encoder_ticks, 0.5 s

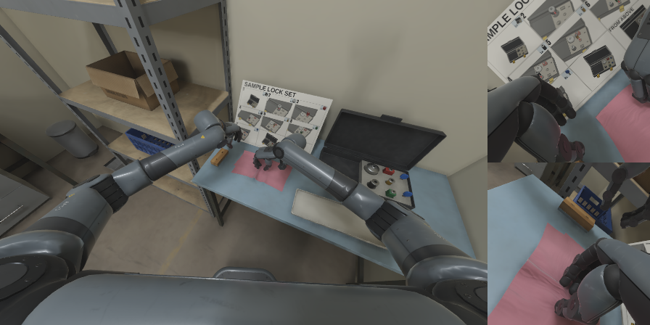R joints 34 34 -47 89 62 -54 -22, 587 -63 18, 0 1 -100, 45 89 1, 16, tips 16 28 124, 25 62 125, 6 59 125, -13 40 67. L joints 42 38 -51 91 41 -51 24, 661 71 101, 8 -4 -100, -84 53 -9, 34, tips 17 -22 123, 26 -72 125, 6 -72 125, -15 -72 121. Torso joints 697. Base. Camera 123 3 645, 61 3 -79, 4 -100 0
2440,2439,1519,3056,2750,1437,1793,16,16,28,124,25,62,125,6,59,125,-13,40,67,2530,2482,1465,3082,2509,1471,2319,34,17,-22,123,26,-72,125,6,-72,125,-15,-72,121,697,0,0,2048

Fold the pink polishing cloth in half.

2436,2438,1518,3049,2755,1444,1785,6,17,28,123,24,52,125,6,49,125,-13,40,66,2532,2480,1464,3079,2511,1471,2318,34,17,-22,123,26,-72,125,6,-71,125,-15,-71,121,697,0,0,2048
